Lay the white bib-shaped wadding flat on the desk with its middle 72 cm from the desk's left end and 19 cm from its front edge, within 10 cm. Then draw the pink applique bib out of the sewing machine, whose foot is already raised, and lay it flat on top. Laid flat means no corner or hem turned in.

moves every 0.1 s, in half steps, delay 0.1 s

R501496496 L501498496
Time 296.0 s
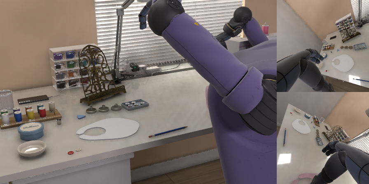C519 R575592621500600500406500535083t517489604i526592607m507592607e643604632 L514545551500600500594500465083t517511604i526408607m507408607e517529474

R503492497 L503492497
R503480497e498486499 L506480495e507484498
R503466497e501472498 L508464496e514466496
R506452495501500503500e505456497 L506452494501500503500e517454493
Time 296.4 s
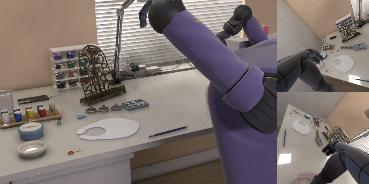C519 R576588621500600500406500535083t517489604i526592607m507592607e643600632 L515541551500600500594500465083t517511604i526408607m507408607e519525473

R503444497e506446502 L504446495e520454496
R501442498e505440504 L501444498e521454498
R501450498e506446502 L501452498e517458499
R501456496e506454500 L501458496e513462498
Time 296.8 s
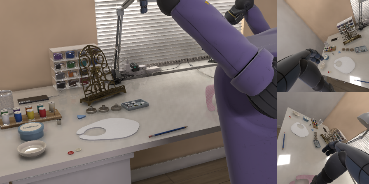C519 R576577621499600501406499535083t517489604i526592607m507592607e644589632 L515530551499600500594501465083t517511604i526408607m507408607e523514472

R501458496e507456498 L499458496e513464500
R501460498e507456498 L499458497e513462500
R501458498e507454498 L501460498e513462500
R501456498e504452499 L501458498e513462500
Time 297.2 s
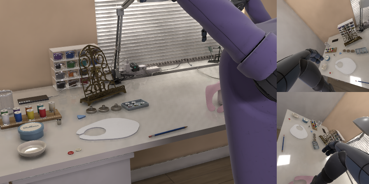C519 R576568621499600501406499535083t517489604i526592607m507592607e646579632 L515521551499600500594501465083t517511604i526408607m507408607e526506472

R501458498e504454499 L499458497e512462502
R501462498500500500500e505458497 L499464497e510464501
R499470497e504466495 L499472497501500498500e504468499
R499484497501500498500e501482496 L499484497e501480498
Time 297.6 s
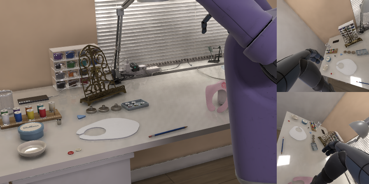C519 R575561621499600500406499535083t517489604i526592607m507592607e647571631 L514514551500600500594500465083t517511604i526408607m507408607e528498471

hold
L499500497
hold
hold
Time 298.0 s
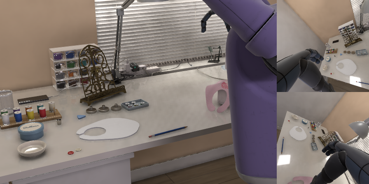C519 R575561621500600500406500535083t517489604i526592607m507592607e647570631 L514514552500600500594500465083t517511604i526408607m507408607e528497471

R497508495t500502501i500498500m500498500e509500499
R490524493500504500500t500511501i500488500m500488500e516502497
R480546490500506500500e515510492
R471564487499508502500t500513501i500488500m500488500
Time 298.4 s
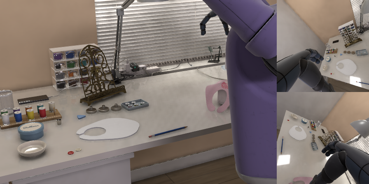C519 R573567620500600500407500537070t517498606i526583607m507583607e649571630 L514514551500600500594500465083t517511604i526408607m507408607e528497471

R463580484501508503500t500512500i500489500m500489500
R459590483502510501500t500512500i500488500m500488500
R458598481500512500500t500511500i500488500m500488500
R458600481499512502500t500502500i500498500m500499500e492526491
